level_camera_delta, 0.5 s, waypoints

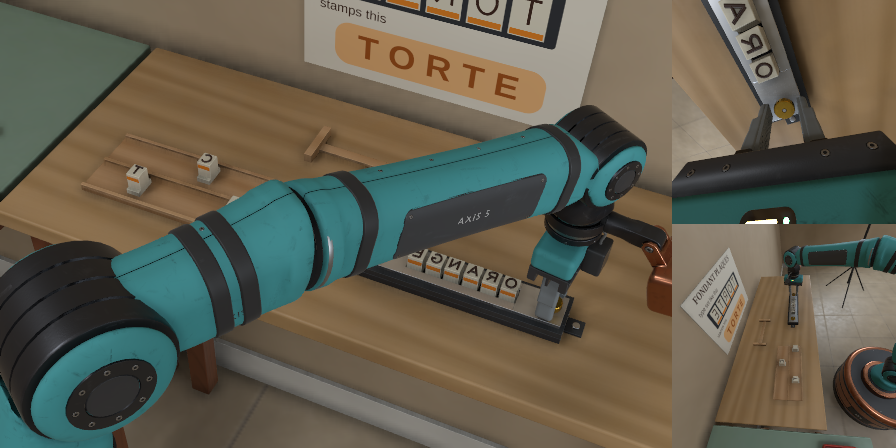R 278 857 729, 0 100 0, 53 0 85, 33. Camera 897, 2 71 70, 100 -2 0

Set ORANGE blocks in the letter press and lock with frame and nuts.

R500500500500363500500
